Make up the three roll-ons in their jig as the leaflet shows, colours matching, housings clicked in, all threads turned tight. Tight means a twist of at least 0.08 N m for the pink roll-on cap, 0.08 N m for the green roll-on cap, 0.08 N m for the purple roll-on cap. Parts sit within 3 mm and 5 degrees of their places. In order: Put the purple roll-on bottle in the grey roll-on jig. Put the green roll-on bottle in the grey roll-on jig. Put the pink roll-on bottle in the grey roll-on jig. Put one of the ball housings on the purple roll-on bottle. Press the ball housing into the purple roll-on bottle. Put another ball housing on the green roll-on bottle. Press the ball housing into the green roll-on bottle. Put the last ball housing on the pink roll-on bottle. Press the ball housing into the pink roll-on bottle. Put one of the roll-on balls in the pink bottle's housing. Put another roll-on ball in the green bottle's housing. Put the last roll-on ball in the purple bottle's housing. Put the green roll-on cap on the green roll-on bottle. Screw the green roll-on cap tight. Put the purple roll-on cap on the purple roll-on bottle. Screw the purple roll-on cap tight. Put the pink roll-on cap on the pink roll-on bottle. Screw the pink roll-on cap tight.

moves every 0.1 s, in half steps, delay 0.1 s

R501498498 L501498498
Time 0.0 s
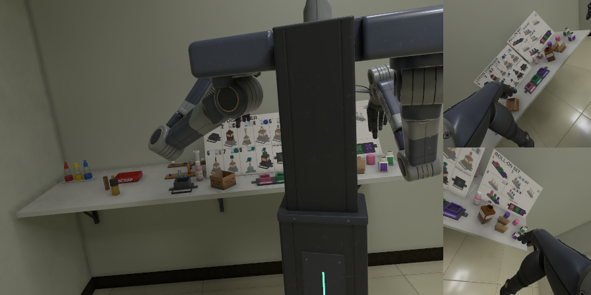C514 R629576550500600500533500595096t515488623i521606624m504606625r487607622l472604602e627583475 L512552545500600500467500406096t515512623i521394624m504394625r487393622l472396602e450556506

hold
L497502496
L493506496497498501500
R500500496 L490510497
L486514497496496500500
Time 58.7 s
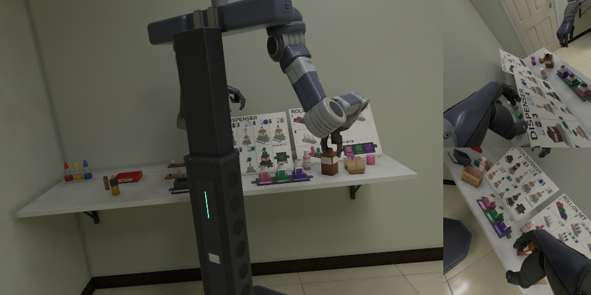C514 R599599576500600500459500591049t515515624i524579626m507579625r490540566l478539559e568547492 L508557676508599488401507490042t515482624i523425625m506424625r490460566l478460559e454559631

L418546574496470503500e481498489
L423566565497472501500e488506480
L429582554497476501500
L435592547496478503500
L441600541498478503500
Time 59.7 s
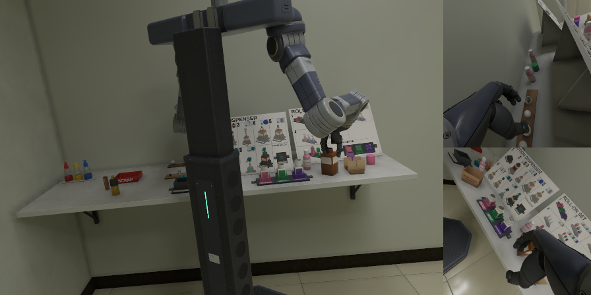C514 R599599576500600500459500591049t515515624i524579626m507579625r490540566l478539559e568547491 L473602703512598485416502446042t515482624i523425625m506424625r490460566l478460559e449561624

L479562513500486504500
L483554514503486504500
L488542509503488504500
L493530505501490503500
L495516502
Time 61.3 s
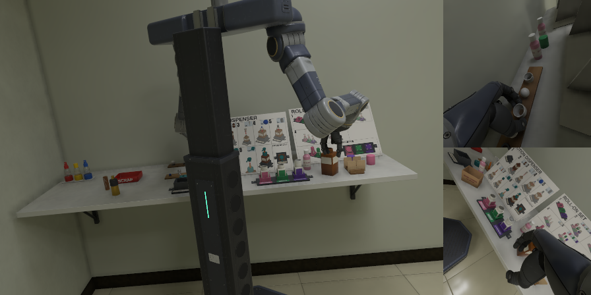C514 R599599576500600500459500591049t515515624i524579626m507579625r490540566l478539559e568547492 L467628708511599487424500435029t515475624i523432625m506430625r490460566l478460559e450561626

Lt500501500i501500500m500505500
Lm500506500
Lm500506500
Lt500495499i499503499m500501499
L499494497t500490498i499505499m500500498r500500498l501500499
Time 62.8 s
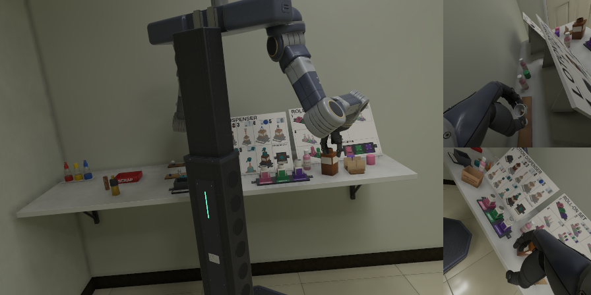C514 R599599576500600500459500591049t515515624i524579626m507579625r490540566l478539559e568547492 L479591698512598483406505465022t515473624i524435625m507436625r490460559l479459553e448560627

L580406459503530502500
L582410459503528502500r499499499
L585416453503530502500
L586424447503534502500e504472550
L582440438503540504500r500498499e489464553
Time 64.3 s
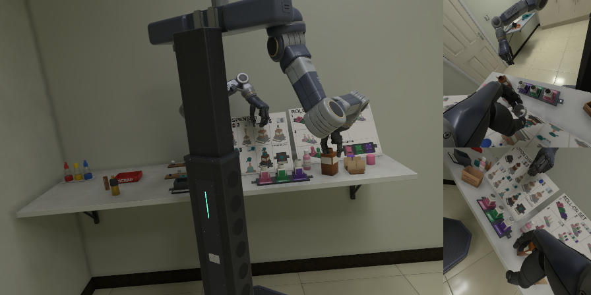C514 R599599575500600500459500591049t515515624i524578626m507579625r490540566l478539559e568547491 L536577643488598486427500568022t515473624i524435625m507436625r490457556l478458551e458552645

L543578410501534498500e544512486
L540576410501534498500e551514482
L537572413499532497500
L532562426499526497500
L524550440501520498500
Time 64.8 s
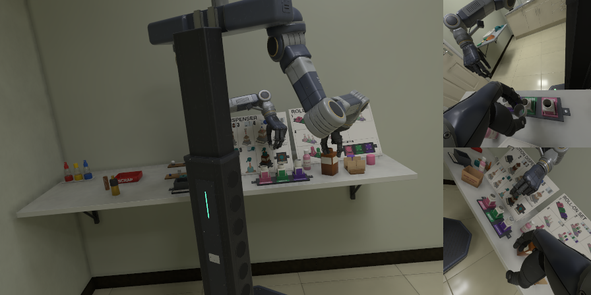C514 R599599575500600500459500591049t515515624i524579626m507579625r490540566l478539559e568547491 L548599619484598491453500588022t515473624i524435625m507436625r490457556l478458551e471556641

L513532459501514498500
L505518478499508497500
L503510490499504497500t502490498
L501504494t501492498i499506498m499503499
L499502497
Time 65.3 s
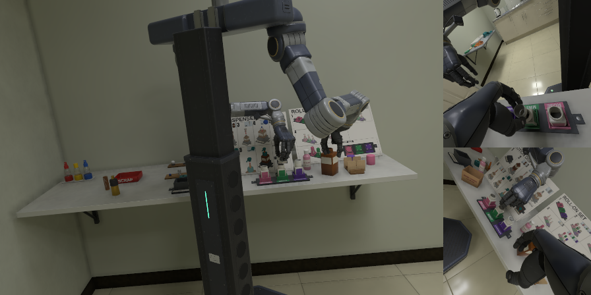C514 R599599575500600500459500591049t515515624i524579626m507579625r490540566l478539559e568547491 L553608609484599494464500593023t515473624i524435625m507436625r490457556l478458551e478556640

hold
Lt501491498
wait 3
L496498500
hold
L496500500
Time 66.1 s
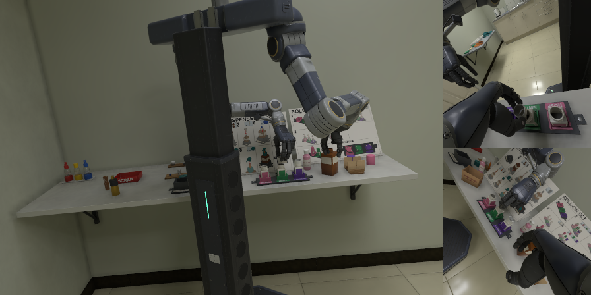C514 R599599575500600500459500591049t515515624i524579626m507579625r490540566l478539559e568547491 L553608609485599494464500593023t515474624i524435625m506437625r490457556l478458551e478556640

hold
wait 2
L497510501502500501500
L496520500
L497524498
L498520499500500500500
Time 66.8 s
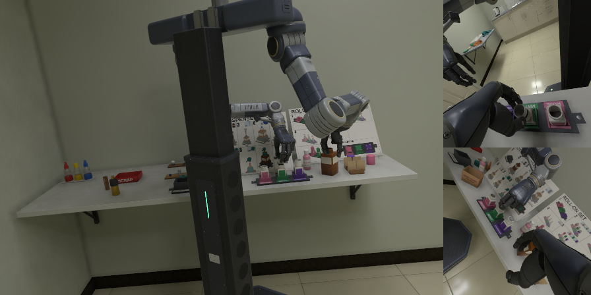C514 R599599575500600500459500591049t515515624i524579626m507579625r490540566l478539559e568547491 L552610609484599494464499593023t515474624i524435625m506437625r490457556l478458551e478556639

L498510499
L498502499
hold
hold
L497498501500498500500t500493499i499504499m500502499
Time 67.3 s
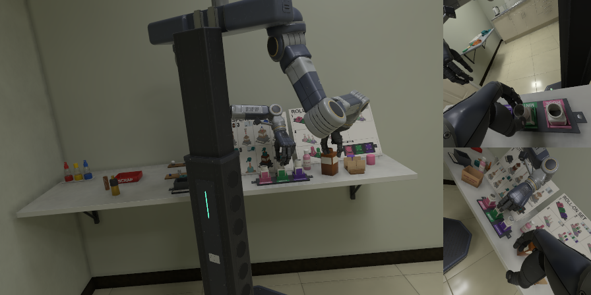C514 R599599575500600500459500591049t515515624i524579626m507579625r490540566l478539559e568547491 L552613609484599494464499593023t515474624i524435625m506437625r490457556l478458551e479556639

Lt500498500i500501500m500501500
L498500499500498500500t500501500i500499500m500499500
Lt500502500i500498500m500498500
Lt500503500i500497500m500496500
Lt500504500i500496500m500495500
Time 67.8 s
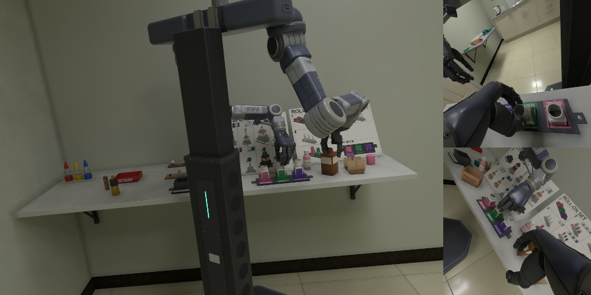C514 R599599575500600500459500591049t515515624i524579626m507579625r490540566l478539559e568547491 L552613609484598494463499593025t515475625i524434625m506436625r490457556l478458551e478556638

Lt500511500i500488500m500487500r500502504l500502504
L496498500t500514500i500485500m500483500r500501503l500501503
L487498499498502492500t500511500i500488500r500502507l501502505
L476500498494504483500l500500503
L471502495491502479500r500500504l500500503
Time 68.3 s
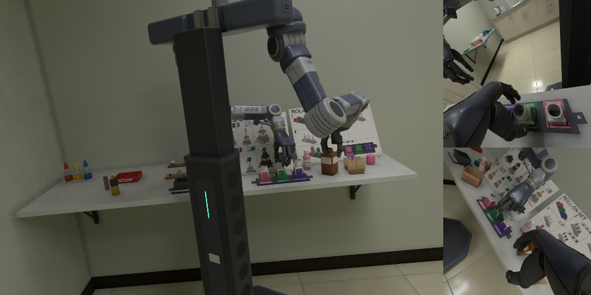C514 R599599575500600500459500591049t515515624i524579626m507579625r490540566l478539559e568547491 L552613609486599493463501593057t515489625i524418625m506417625r490459560l478460555e476557638

L468506496489500478500m501500500r500500502l500500502
L472516496490498481500r500500502e453518456
L481524497494498485500l500500501
L489528499498500492500l501500501
L496528500r500500501
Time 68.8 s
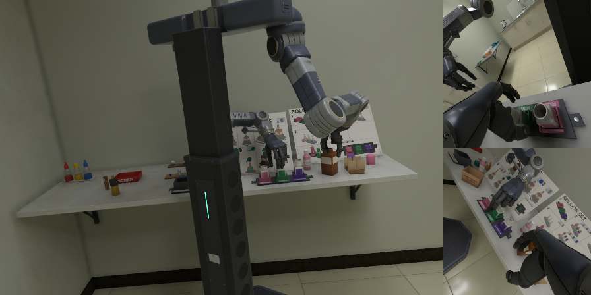C514 R599599575500600500459500591049t515515624i524579626m507579625r490540566l478539559e568547491 L546617607504599486464515592060t515491625i524416625m507416625r490460565l478460558e464563626

L497516501
Ll500501501
hold
hold
L497512498r500501501
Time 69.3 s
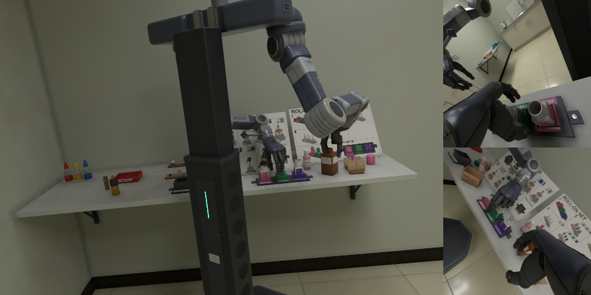C514 R599599575500600500459500591049t515515624i524579626m507579625r490540566l478539559e568547492 L545620607506599485465516592060t515491625i524416625m507416625r490459565l479461560e463563625

L497520498
L494526499
L493530501r500500502
L493534501499500506500
L493536501r500500503
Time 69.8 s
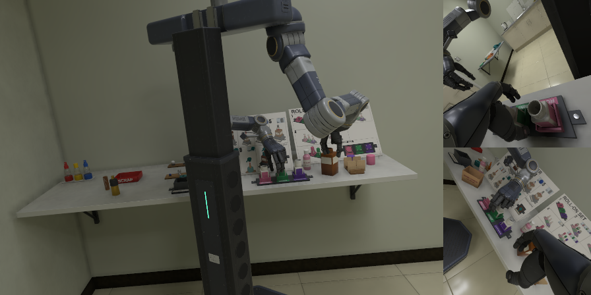C514 R599599575500600500459500591049t515515624i524579626m507579625r490540566l478539559e568547492 L546621607509598484465518592060t515491625i524416625m507416625r490460564l479461560e463563624

L493536501500500509500
L493534501500500509500r499500504
L492524502r499500505
L492512502504500514500
L495506502504500514500r500501505
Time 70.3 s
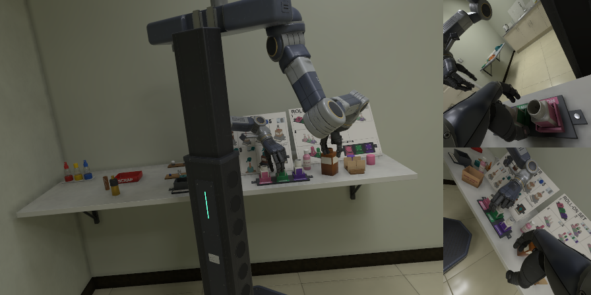C514 R599599575500600500459500591049t515515624i524579626m507579625r490540566l478539559e568547492 L546621607511598483465519592060t515491625i524416625m507416625r490459564l478461560e463564623

L496502500
L496502500502500505500
Lr500500504
hold
hold
L498476499
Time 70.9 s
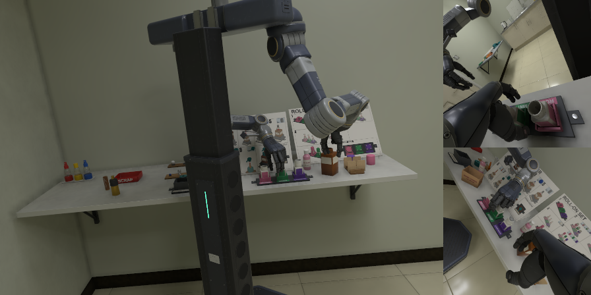C514 R599599575500600500459500591049t515515624i524579626m507579625r490540566l478539559e568547492 L545620607507599485465516592060t515491625i524416625m507416625r490461567l478461560e463564623

L498444499r500499503
L498418503501498503500r500500499
L494404510502494501500t500496500i500504500m500504500r500500497e493492517
L488396530502484501500t500491500i500505500m500505500r500500497
L482394549504474500500t500496500i500505500m500505500
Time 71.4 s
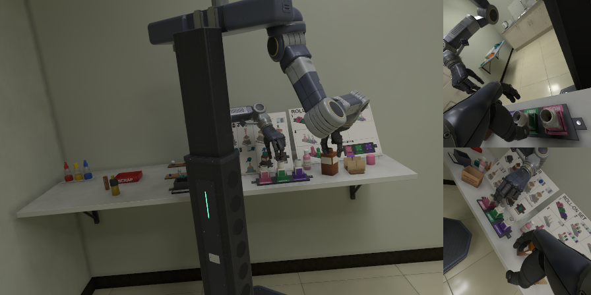C514 R599599575500600500459500591049t515515624i524579626m507579625r490540566l478539559e568547492 L545604609506599486463515592059t515491625i524417625m507417625r490460568l479461560e462563625

L478400565506466501500t500496500i500505500m500505500
L472406576506462501500t500500499i500501500m499500500
L465414584506462501500t501495500i500502500m500502500r500500499l500499499
L461422588507466499500t500498500i500502500m500502500l501500500
L457430595505468498500t500497500e474480538
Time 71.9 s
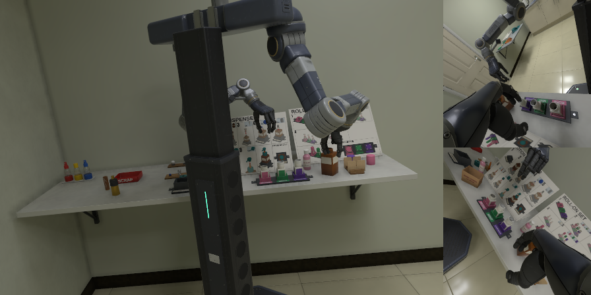C514 R599599575500600500459500591049t515515624i524578626m507579625r490540566l478539559e568547492 L539577627509599494436510576046t515484624i524423625m506422625r490460566l478461559e457561628

L452438599505472498500t500493499i499505499m500505499r500499498l500500499e471476544
L448448602505476498500t500499500i499500500m500501500r500499500l500499500e472474539
L447456603504478497500t500502500i500499500r500500501l500500501e472472535
L446466605504478497500l500500501e472472535
L445474607504480497500t500502500m500499500
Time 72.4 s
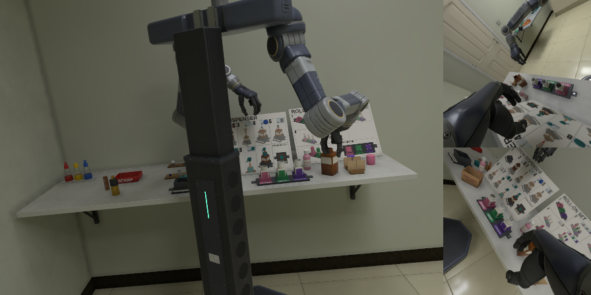C514 R599599576500600500459500591049t515515624i524579626m507579625r490540566l478539559e568547492 L526561655512599501419509558039t515480624i523425625m506426625r490460566l479461559e449555638

L442486609504482497500
L440502608504484497500
L439524601505484498500
L440544592508486498500
L440566579510488499500e482500488
